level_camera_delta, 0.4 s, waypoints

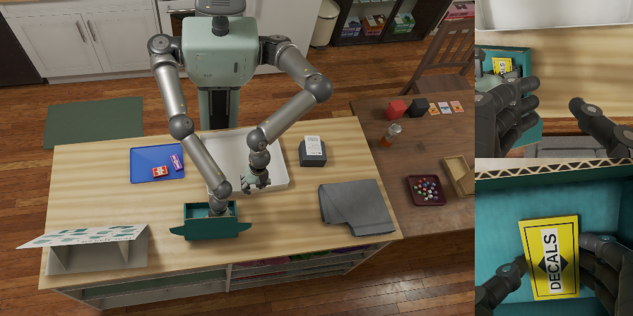R -15 1563 553, 1 100 0, 100 -1 7, 52, tips 0 -36 145, 23 33 146, 0 33 146, -23 34 146. L 128 1326 622, 1 100 -1, 100 -1 6, 31, tips 0 25 145, 23 -23 146, 0 -24 147, -23 -24 147. Base. Camera 1584, 4 87 49, 100 -4 0

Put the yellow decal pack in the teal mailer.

R500500500500500500504t500498500i500502500m500502500r500502500 L500500500500500500499t500500500i500501500m500500500r500500500 B500500500
